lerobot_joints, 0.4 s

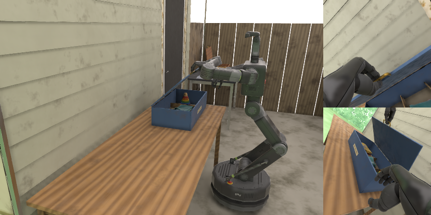R joints 84 103 -101 118 144 -38 -78, 328 -338 972, 21 31 -93, 53 76 38, 48, tips 15 15 125, 21 78 126, 4 79 126, -12 79 122, -27 82 109. L joints 100 31 -81 127 33 -99 86, 481 59 1182, 55 1 -83, -83 1 -55, 0, tips 16 -42 123, 20 -51 124, 4 -49 123, -12 -51 122, -28 -54 110. Torso joints 322. Base. Camera -21 2176 1572, 33 -89 -31, -94 -35 1
{"right_j1.pos": 83.9, "right_j2.pos": 103.0, "right_j3.pos": -101.5, "right_j4.pos": 118.3, "right_j5.pos": 143.8, "right_j6.pos": -38.2, "right_j7.pos": -77.8, "right_grip.pos": 50, "right_thumb_x.pos": 15.1, "right_thumb_y.pos": 15.3, "right_thumb_z.pos": 124.6, "right_index_x.pos": 21.3, "right_index_y.pos": 78.1, "right_index_z.pos": 125.8, "right_middle_x.pos": 3.7, "right_middle_y.pos": 79.0, "right_middle_z.pos": 125.5, "right_ring_x.pos": -12.1, "right_ring_y.pos": 79.2, "right_ring_z.pos": 121.6, "right_little_x.pos": -27.3, "right_little_y.pos": 81.5, "right_little_z.pos": 109.5, "left_j1.pos": 99.5, "left_j2.pos": 30.9, "left_j3.pos": -80.5, "left_j4.pos": 126.6, "left_j5.pos": 32.8, "left_j6.pos": -99.2, "left_j7.pos": 85.6, "left_grip.pos": 0, "left_thumb_x.pos": 16.2, "left_thumb_y.pos": -42.2, "left_thumb_z.pos": 123.0, "left_index_x.pos": 19.9, "left_index_y.pos": -50.7, "left_index_z.pos": 124.2, "left_middle_x.pos": 4.4, "left_middle_y.pos": -49.3, "left_middle_z.pos": 123.1, "left_ring_x.pos": -12.3, "left_ring_y.pos": -51.0, "left_ring_z.pos": 122.1, "left_little_x.pos": -27.8, "left_little_y.pos": -53.9, "left_little_z.pos": 109.7, "t1.pos": 321.5, "forward.pos": 0.0, "left.pos": 0.0, "turn_left.pos": 0.0}

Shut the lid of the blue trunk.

{"right_j1.pos": 83.9, "right_j2.pos": 103.0, "right_j3.pos": -101.5, "right_j4.pos": 118.4, "right_j5.pos": 143.8, "right_j6.pos": -38.1, "right_j7.pos": -77.8, "right_grip.pos": 50, "right_thumb_x.pos": 15.2, "right_thumb_y.pos": 15.0, "right_thumb_z.pos": 124.6, "right_index_x.pos": 21.3, "right_index_y.pos": 78.3, "right_index_z.pos": 125.8, "right_middle_x.pos": 3.7, "right_middle_y.pos": 79.1, "right_middle_z.pos": 125.5, "right_ring_x.pos": -12.1, "right_ring_y.pos": 79.4, "right_ring_z.pos": 121.7, "right_little_x.pos": -27.2, "right_little_y.pos": 81.7, "right_little_z.pos": 109.5, "left_j1.pos": 95.9, "left_j2.pos": 30.5, "left_j3.pos": -81.0, "left_j4.pos": 132.5, "left_j5.pos": 33.6, "left_j6.pos": -104.2, "left_j7.pos": 90.0, "left_grip.pos": 0, "left_thumb_x.pos": 18.1, "left_thumb_y.pos": -65.7, "left_thumb_z.pos": 112.0, "left_index_x.pos": 19.6, "left_index_y.pos": -40.6, "left_index_z.pos": 119.8, "left_middle_x.pos": 4.0, "left_middle_y.pos": -48.2, "left_middle_z.pos": 122.1, "left_ring_x.pos": -12.7, "left_ring_y.pos": -50.4, "left_ring_z.pos": 121.7, "left_little_x.pos": -27.4, "left_little_y.pos": -50.7, "left_little_z.pos": 108.8, "t1.pos": 321.7, "forward.pos": 0.1, "left.pos": 0.0, "turn_left.pos": 0.0}
